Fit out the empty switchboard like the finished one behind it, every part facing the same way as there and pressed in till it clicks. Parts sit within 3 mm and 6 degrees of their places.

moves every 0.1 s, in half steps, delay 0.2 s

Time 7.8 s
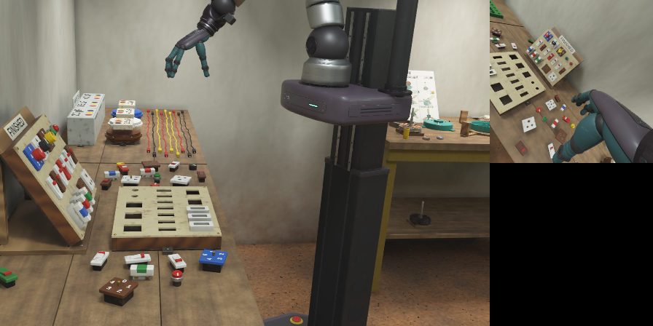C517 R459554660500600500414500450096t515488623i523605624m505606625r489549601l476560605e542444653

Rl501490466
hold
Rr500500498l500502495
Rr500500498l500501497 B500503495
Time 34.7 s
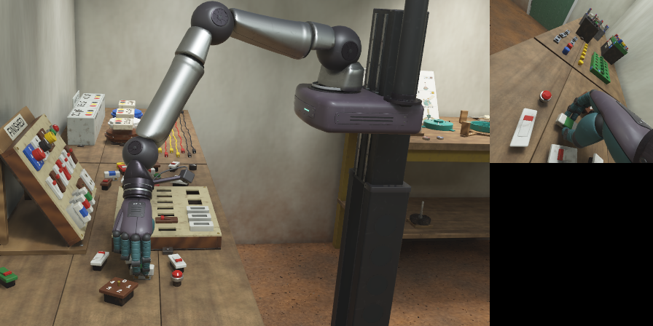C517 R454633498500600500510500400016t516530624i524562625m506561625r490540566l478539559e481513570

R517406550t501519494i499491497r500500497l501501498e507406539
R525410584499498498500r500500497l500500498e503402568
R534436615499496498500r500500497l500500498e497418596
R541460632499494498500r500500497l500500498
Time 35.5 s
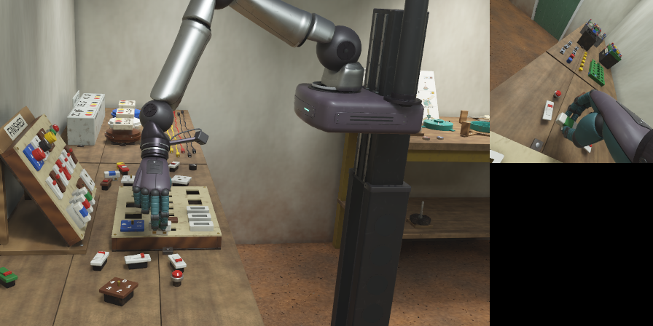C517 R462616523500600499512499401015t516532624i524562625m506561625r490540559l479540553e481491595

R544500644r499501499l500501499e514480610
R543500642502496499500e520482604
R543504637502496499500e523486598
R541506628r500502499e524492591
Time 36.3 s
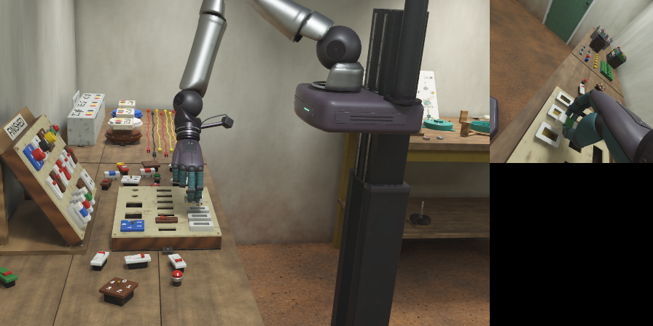C517 R475617566500600499517499401015t516532624i524562625m506561625r490543556l478542551e486487629

hold
R503500501
hold
hold
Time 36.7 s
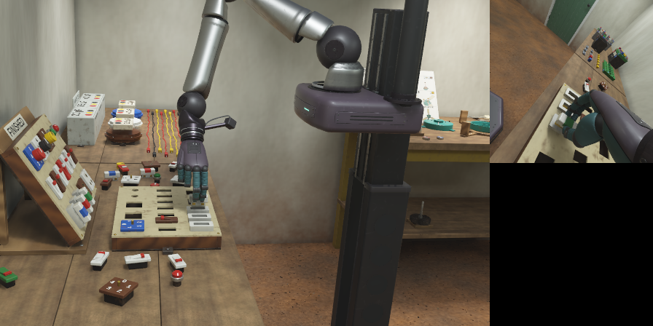C517 R477619569500600499517499401015t516532624i524562625m506561625r490543556l478542551e486488630

R502500499501496502500
R501502497504490503500
R501504497504488503500
R501508497
R502510499
R503510501
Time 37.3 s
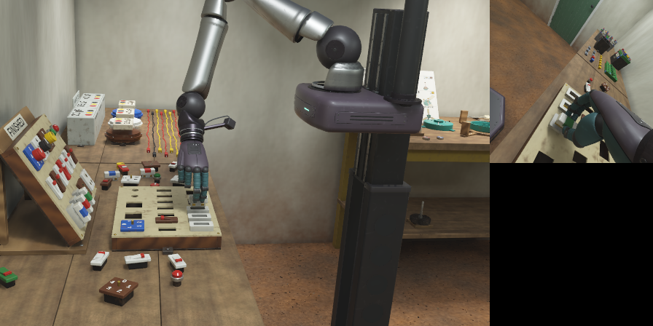C517 R477619569499600501522501402015t516532624i524562625m506561625r490543556l478542551e486488628

R503508501
hold
R501502502
hold
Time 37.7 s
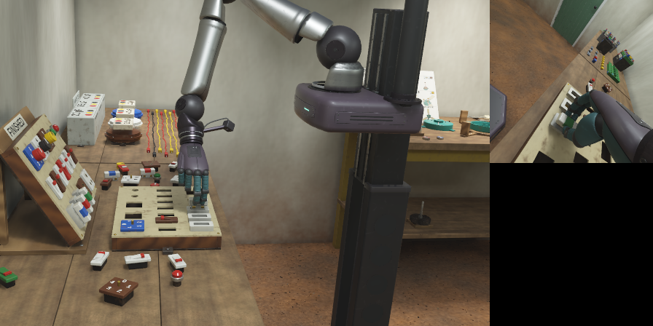C517 R477621569499600501523501403015t515532624i524562625m506561625r490543556l478542551e485489628

hold
R501502502t502529488i498485495m500485493
R501504502t504540479i497480491m499480489
R501512502i497479491
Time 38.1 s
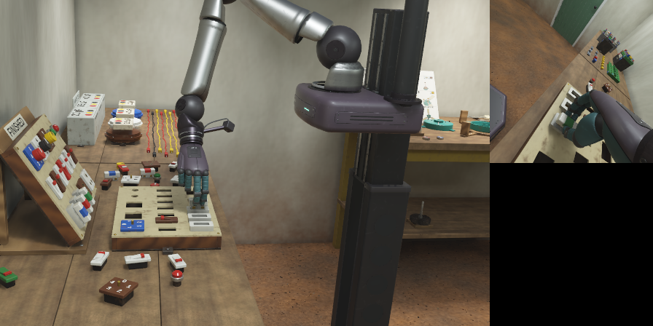C517 R477621569499600501523501403014t515532624i524562625m506561625r490543556l478542551e485490628

R503518501t504541478i496479491m497479489
R504524503t504541478m495480490
R505528502m498479489
R501524502
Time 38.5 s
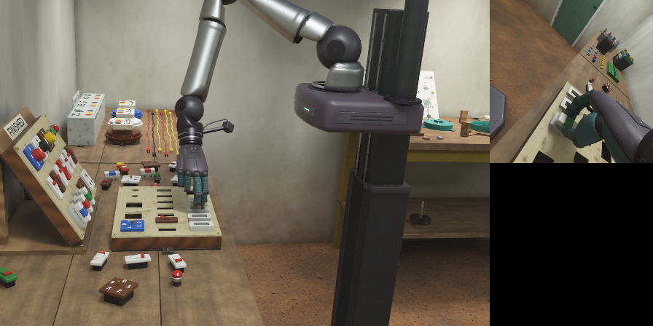C517 R477622569499600501522501403013t515532624i524561625m505561625r490543556l478542551e484491628

hold
hold
hold
R499508503t503523492i499490497m502489496
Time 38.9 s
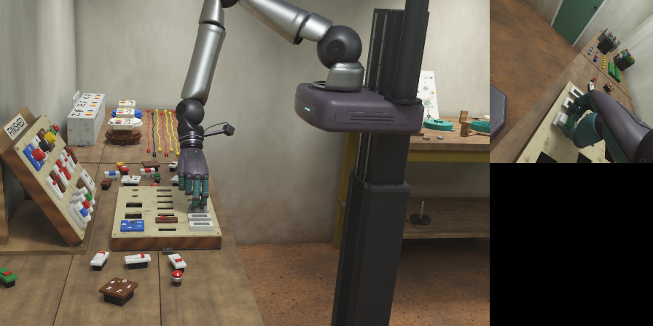C517 R477623569499600501523501403013t514532624i523561625m502560624r490543556l478542551e484492628

R501502502t500501500i500500501m500499500
R501498502t500498500i500502500m499502500
R501494502t500496500i500504500m499504500
R501480502t500490500i500510500m500510500r500499502l500499501
R500464504t501485500i500516500m502516500r500500504l500500503
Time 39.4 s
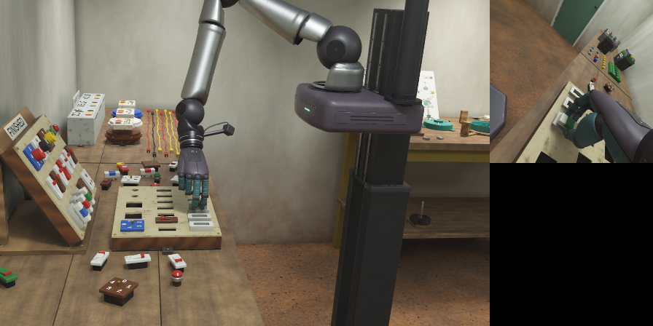C517 R477623569499600501523501403018t514530624i523563625m502562625r490543556l478542551e484492628

R491452522t501490500i500510500m503511500r500499505l500499504
R478450549m503505500r500499503e528450510
R463460582498502501500r500497504l501497504e530460523
R452474603l501498503e525476532
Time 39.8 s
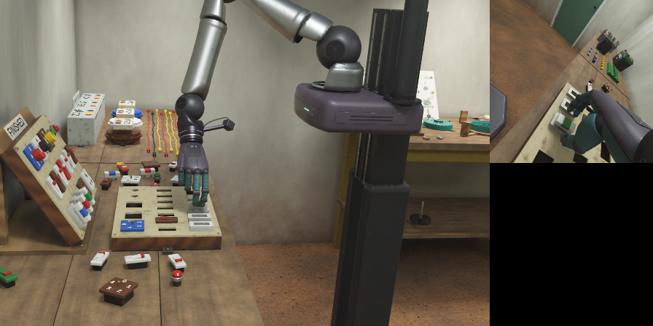C517 R476618570499600501523501403045t514517624i523577625m504577625r490542560l478541555e487486629

R444486619m501500500r500499503l501499503
R444494623500502500500r500500502
R442498624r500500502
R443500626502502499500l500500501
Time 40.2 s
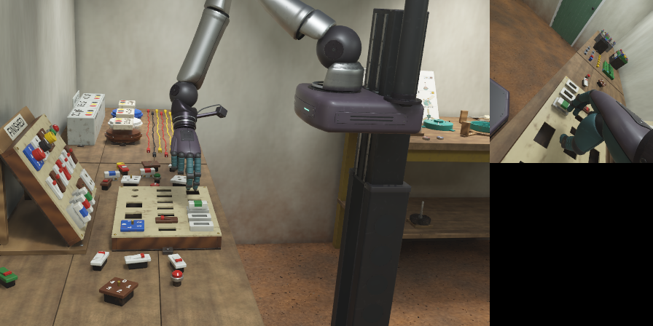C517 R468614587499600500522500402045t514516624i523577625m506577625r490540564l479539558e491483635

R442500624
R444500623500502500500
R444500623500502500500e500532531
R444500623500504500500
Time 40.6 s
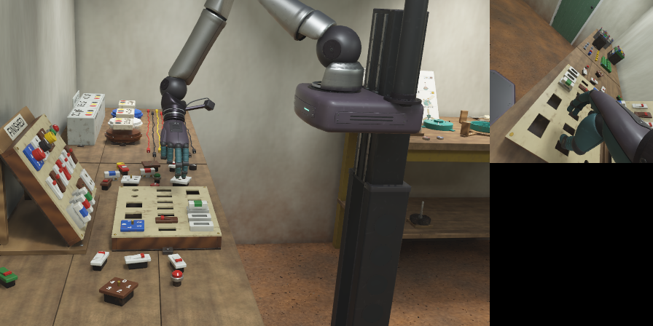C517 R458614607499600500521500402045t514516624i523577625m506577625r490540566l479539560e493486641

R444500623
R444502623
R443512621500502500500
R446524618
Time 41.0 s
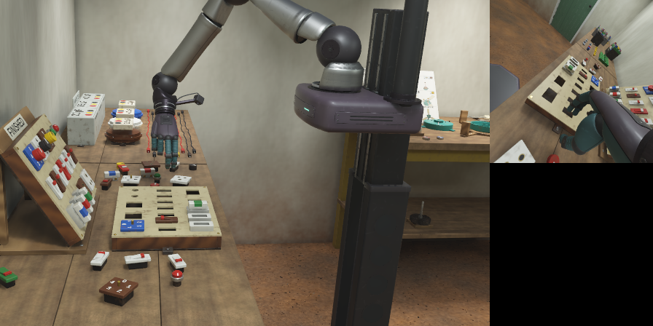C517 R448614630499600500519500402045t514516624i523577625m506577625r490540566l479539560e492493647

R453546601500502500500
R462562580502502499500
R477566552
R490556528
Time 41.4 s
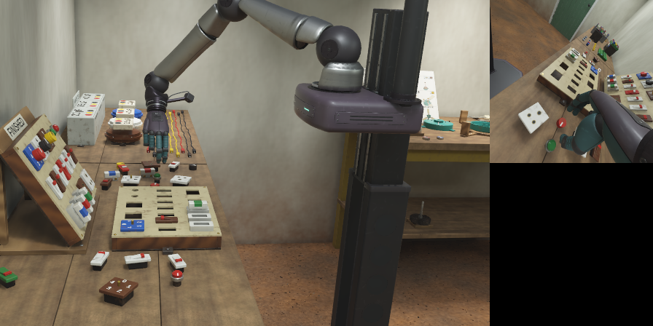C517 R440618646500600499518499402045t514516624i523577625m506577625r490540566l479539560e491508652

R497534508501502502500
R501516502
hold
hold
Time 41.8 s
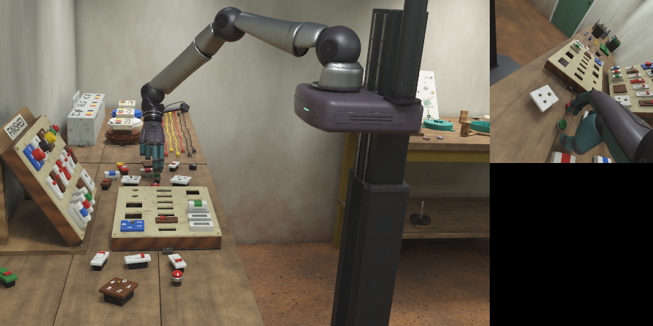C517 R438627651500600500518500402045t514516624i523577625m506577625r490540566l479539560e490517653

hold
hold
hold
R503498496
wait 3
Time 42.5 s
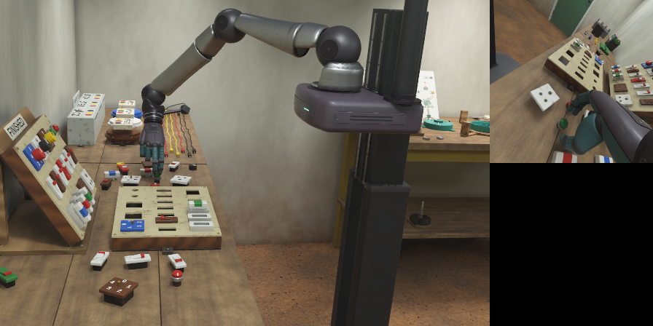C517 R438627651500600500517500401045t514516624i523577625m506577625r490540566l479539560e490517653

R501498497
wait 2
R503516496t501505500i500495500m500496500
R503532496
R503538496i500495500m500496500
R501532497t500504500i500495500m500496500
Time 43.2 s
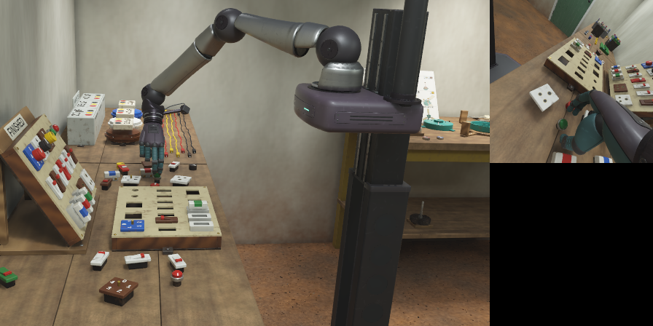C517 R438628650500600500517500401041t515519624i523574625m506575625r490540566l479539560e489518653

R502518499i500495500m500496500
Rt500503500i500495500m500496500
R502500499500498500500t500503500i500495500m500496500
Rt500504500i500495500m500496500
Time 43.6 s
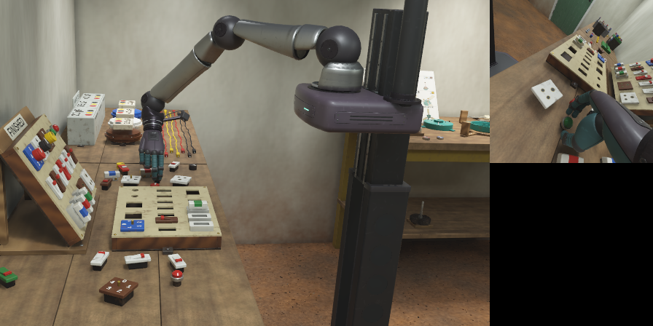C517 R438634650500600500517500401030t515524624i523567625m506569625r490540566l479539560e489522653

Ri500495500m500496500
Rt500504500i500495500m500496500
Rt500499500i501500500m500496500
Rm500496500
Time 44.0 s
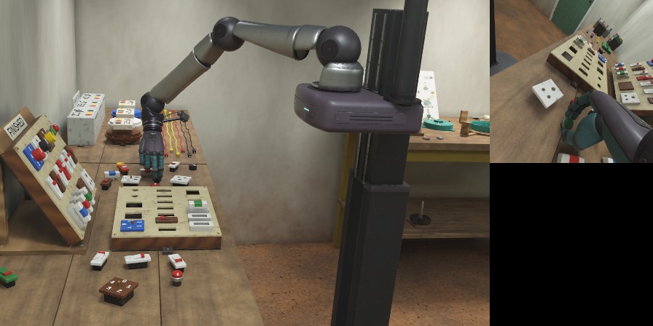C517 R438634650500600500518500402023t515526624i523563626m506565625r490540566l479539560e489523652

Ri500501499m500495500
R504492498t500505499i499496499m500500499
R503464492t500511498i499494499m500499499r500501498l500501498
R500434478t500509498i499496499r500500497l501500497e496436488
